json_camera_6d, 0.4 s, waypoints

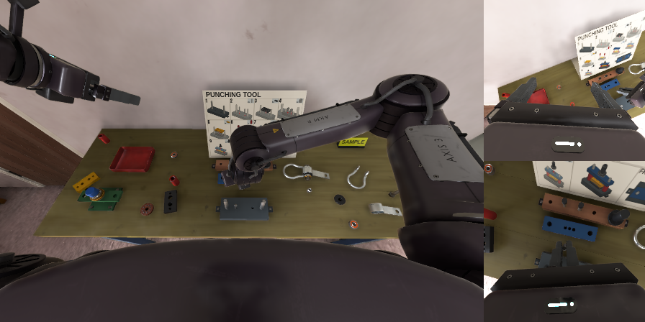R -17 58 590, -14 18 97, 94 -27 18, 8. L -298 -165 373, 21 -14 97, 89 43 -13, 110. Base. Head 0 57. Camera 649, 0 -54 -84
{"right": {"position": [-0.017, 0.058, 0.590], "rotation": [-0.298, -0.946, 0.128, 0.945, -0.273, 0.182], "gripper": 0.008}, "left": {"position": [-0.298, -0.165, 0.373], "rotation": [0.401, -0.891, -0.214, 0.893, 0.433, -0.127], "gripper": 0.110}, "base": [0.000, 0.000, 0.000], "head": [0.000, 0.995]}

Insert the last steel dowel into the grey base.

{"right": {"position": [0.032, 0.130, 0.570], "rotation": [-0.078, -0.982, 0.170, 0.996, -0.071, 0.044], "gripper": 0.000}, "left": {"position": [-0.298, -0.165, 0.372], "rotation": [0.402, -0.890, -0.215, 0.893, 0.433, -0.126], "gripper": 0.110}, "base": [0.000, 0.000, 0.000], "head": [0.002, 0.992]}
